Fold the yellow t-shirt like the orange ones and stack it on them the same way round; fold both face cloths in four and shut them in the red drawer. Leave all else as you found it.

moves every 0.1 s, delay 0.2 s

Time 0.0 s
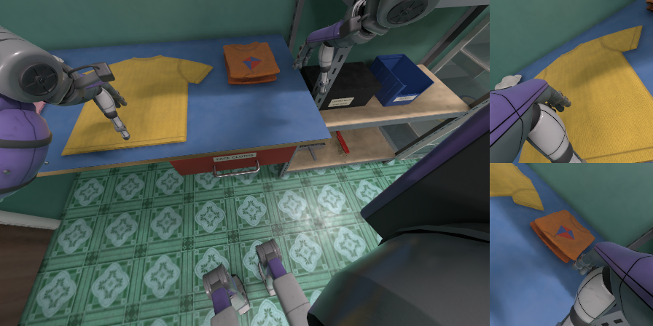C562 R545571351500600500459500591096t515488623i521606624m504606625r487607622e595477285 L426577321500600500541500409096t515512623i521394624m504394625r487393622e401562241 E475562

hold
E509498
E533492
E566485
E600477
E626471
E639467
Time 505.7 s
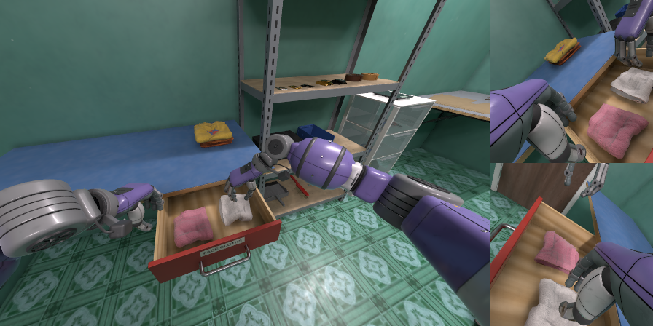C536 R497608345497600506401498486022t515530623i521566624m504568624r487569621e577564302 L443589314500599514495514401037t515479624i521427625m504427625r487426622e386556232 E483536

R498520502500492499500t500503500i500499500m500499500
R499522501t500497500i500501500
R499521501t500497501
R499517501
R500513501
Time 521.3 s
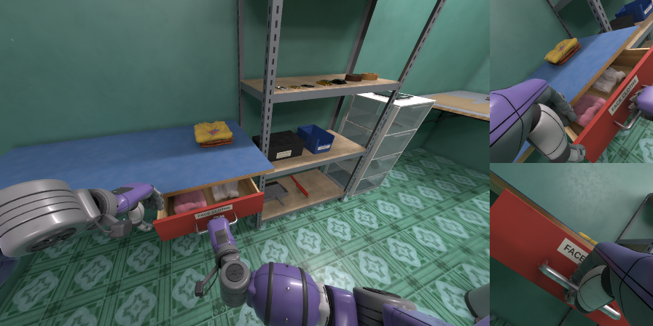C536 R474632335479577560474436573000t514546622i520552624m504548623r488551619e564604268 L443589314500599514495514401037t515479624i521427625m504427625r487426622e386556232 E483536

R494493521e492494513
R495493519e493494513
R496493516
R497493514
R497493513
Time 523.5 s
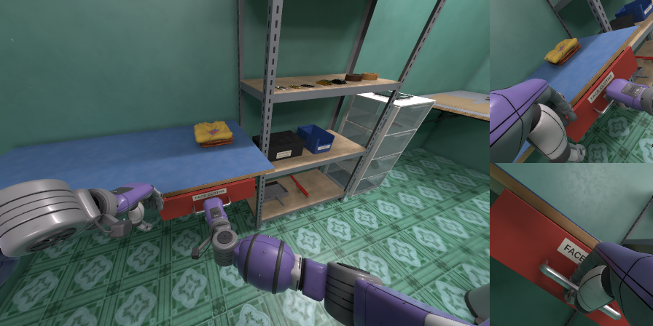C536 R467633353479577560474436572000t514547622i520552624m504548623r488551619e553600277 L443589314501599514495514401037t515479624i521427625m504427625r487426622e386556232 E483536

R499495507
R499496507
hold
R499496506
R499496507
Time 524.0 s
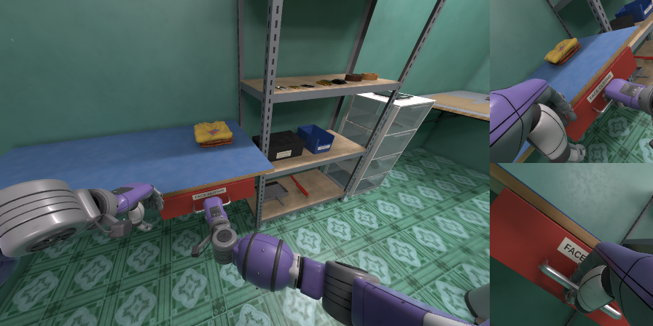C536 R467633354479577560474436572000t514547621i520553624m504548623r488550619e552600277 L443589314500599514495514401037t515479624i521427625m504427625r487426622e386556232 E483536

R499497507
R499497506t506528483i500483492m500495497
R499496506t504520489i500488495m500497498r500501501
R499496507t503512494i502492497m500500499r500502501
Rt502504497i503497499m500503501r500503502e499496506
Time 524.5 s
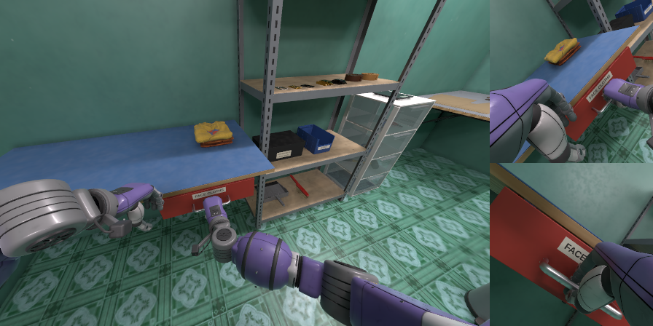C536 R467633355479577561474436572000t514547621i520553624m504548623r488551620e552600278 L443589314500599514495514401037t515479624i521427625m504427625r487426622e386556232 E483536

R499497506t500496500i501503501m499505502
Rt500496501r500502501
Ri500503501
Rt502514495i499493498m501497499r500499499
Rt504530485i498484492m501492496r500496498
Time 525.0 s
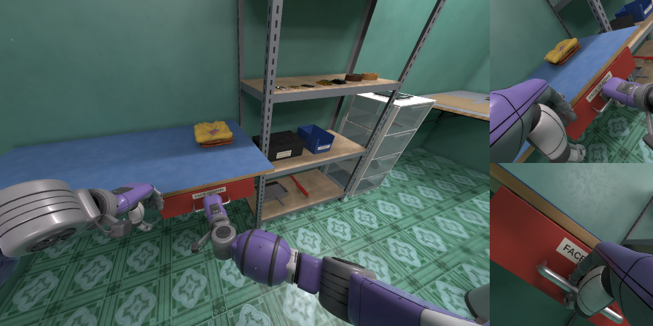C536 R466632357479577561475436572000t514540622i522556625m503553625r488554621e551599279 L443589314500599514495514401037t515479624i521427625m504427625r487426622e386556232 E483536

Rt506536480i498480490m501490495r500496498
R499497503
R499496505m502493496
R499495506
hold
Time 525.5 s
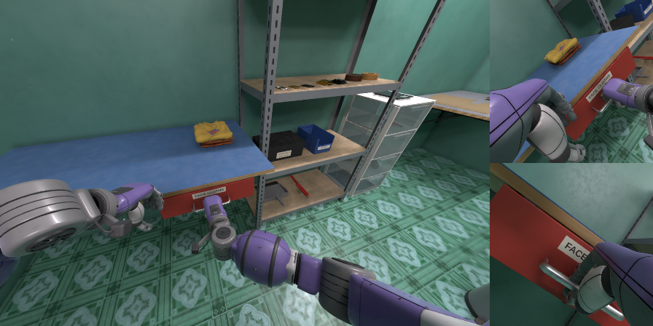C536 R466633357479577560474436572000t513547621i520552624m503549623r488550619e551599279 L443589314500599514495514401037t515479624i521427625m504427625r487426622e386556232 E483536

Rt507531482i500481490
Rt506528484i500484492m501494497
Rt505521489i501489495m500496498r500501501
Rt503513493i502494497m500499499r500502501
R499495505t502504498i501499500m499501501r500503502
Rt500496501i499504502m500504502
Rt500496501i500504502r500502501
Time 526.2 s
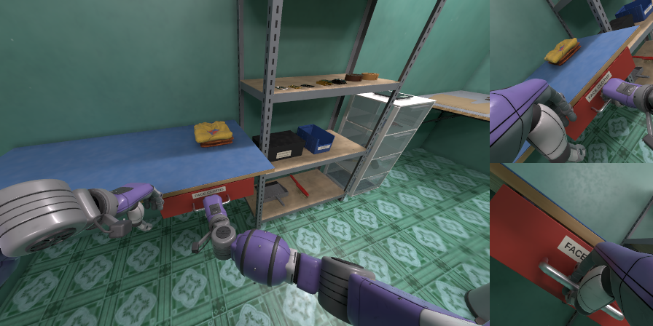C536 R466633357479577561475436572000t514546621i523552624m503550624r488551620e551599279 L443589314500599514495514401037t515479624i521427625m504427625r487426622e386556232 E483536

Rt501500500i500502501m500502501
Rt502518493i499491496m500497498r500498499
R500500500t505532483i498482491m501493496r500496498
Rt505536480i498481490m501492495r500496498
Ri497484491
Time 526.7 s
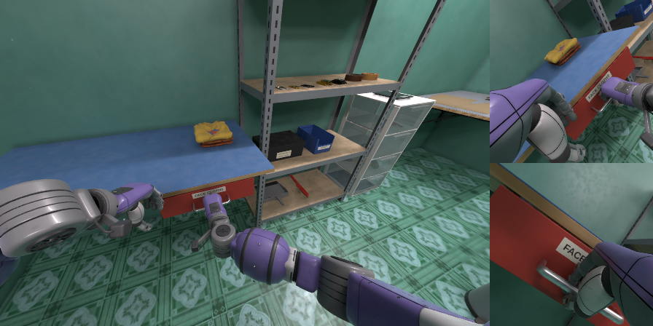C536 R466633358479577561475436572000t514543622i522552624m503550624r488552621e551599279 L443589314500599514495514401037t515479624i521427625m504427625r487426622e386556232 E483536

Rm501493496
Rt507529482r500499500
Ri499483491
R500494502t506523486i500487493m501495497r500501501
R501494502t503508496i501496498m500501500r500504501
R501493501t500487502i499510502m499511502r500511502
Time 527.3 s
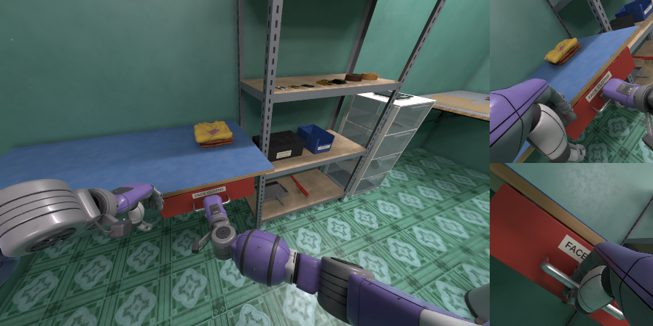C536 R466634357479577561475436572000t514548620i523550623m504550623r488549620e551599279 L443589314501599514495514401037t515479624i521427625m504427625r487426622e386556232 E483536

R501491499t499486504i498515505m499507503r500507502
R501493497t500481504i499513503m499510502r500509501
R501497496500500500500i499504501m500507502r500503500
R501498497t501490501i499505500m500511500r500508500
R501497497t501500500i499501500m501506500r500502500
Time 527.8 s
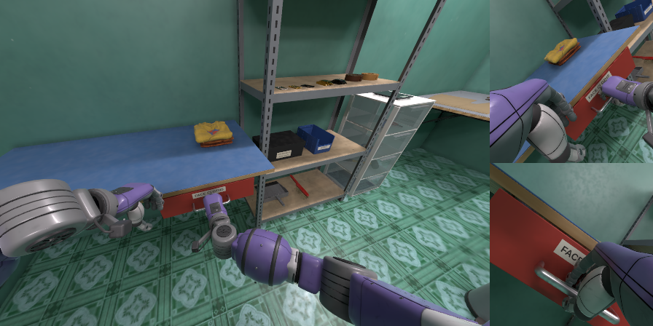C536 R467631356479576561475435572017t514529624i523563626m503560626r488561622e552599279 L443589314500599514495514401037t515479624i521427625m504427625r487426622e386556232 E483536

R501497497t500498500i499505500m501511499r500506500
R501498498t500497500i499505500m502511500r500506500
R501498499i500505499m502510499
Rt501499500i500502499
R500499500
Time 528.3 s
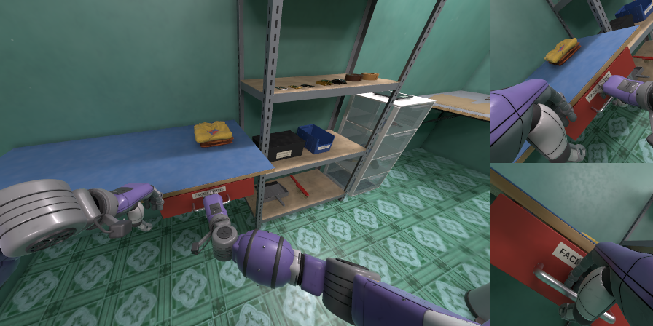C536 R467630355479576561475435572030t514524624i521569626m505570624r488569622e553599278 L443589314500599514495514401037t515479624i521427625m504427625r487426622e386556232 E483536

Rm500505502
Rm500504502
Rm499503502
Rm499506501 Lt500501500i500499500m500499500r500499500
R501497500t500504499i500498499m499502500
R502492497t500508499i499496499m499500500 L499500499
R503487494t500506499 L499500498t500502500i500498500m500498500r500498500
